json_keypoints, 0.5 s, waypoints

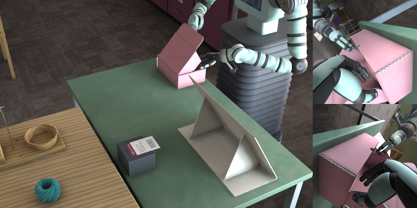R 439 -97 896, 93 0 -37, 0 100 0, 26, tips 13 20 104, 18 58 105, 3 58 105. L 439 108 897, 93 -1 -37, 2 100 0, 27, tips 13 -18 104, 18 -58 105, 3 -58 105. Base. Camera 1384 1523 1901, -36 -72 -59, -89 45 0
{"right": {"points": [327.3, -96.6, 940.0, 439.0, -119.4, 896.1, 439.0, -73.7, 896.1], "thumb": [13.1, 19.7, 103.7], "index": [18.3, 58.2, 105.2], "middle": [3.3, 57.9, 105.0]}, "left": {"points": [327.8, 109.5, 940.5, 439.9, 131.3, 896.7, 439.1, 84.2, 896.6], "thumb": [12.9, -18.0, 103.8], "index": [17.7, -57.7, 104.9], "middle": [3.0, -57.6, 104.9]}, "base": [0.0, 0.0, 0.000]}

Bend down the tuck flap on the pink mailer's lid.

{"right": {"points": [276.0, -90.5, 967.1, 385.5, -113.4, 917.3, 386.4, -64.5, 921.0], "thumb": [13.0, 18.4, 104.4], "index": [17.3, 60.4, 105.2], "middle": [3.3, 60.2, 105.0]}, "left": {"points": [280.7, 127.5, 963.2, 391.9, 148.2, 917.1, 391.1, 102.8, 917.3], "thumb": [13.0, -20.4, 103.8], "index": [18.0, -57.7, 105.1], "middle": [3.1, -57.7, 105.1]}}
